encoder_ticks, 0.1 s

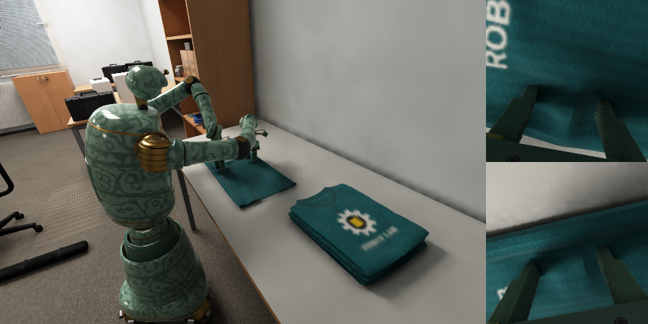R joints 91 5 -80 65 -143 113 22, 593 -9 16, 0 0 -100, 0 -100 0, 62. L joints 131 -1 -127 111 120 -56 112, 409 -8 16, 1 0 -100, 0 -100 0, 61. Torso joints 195. Base. Camera 59 -1014 623, 38 79 -48, 88 -47 -9
3089,2103,1139,2785,422,3329,2293,62,3534,2042,601,3306,3416,1409,3322,61,195,0,0,2048

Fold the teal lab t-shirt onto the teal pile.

3086,2097,1138,2779,421,3326,2295,58,3533,2046,596,3311,3409,1412,3323,58,195,0,0,2048
